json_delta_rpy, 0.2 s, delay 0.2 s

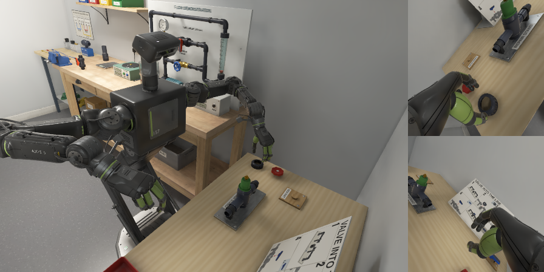R 406 -322 221, 31 14 -94, 86 38 34, 30, tips 15 24 124, 24 69 125, 7 70 125, -10 40 66, -21 39 60. L 422 311 68, 0 0 -100, -93 37 0, 62, tips 15 -8 125, 24 -85 126, 6 -85 126, -10 -40 66, -22 -39 60. Base. Camera 773 -592 713, -52 68 -51, 77 63 5

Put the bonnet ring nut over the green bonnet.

{"left": {"position": {"x": -0.5, "y": 0.0, "z": -19.1}, "grip": 0.79}}
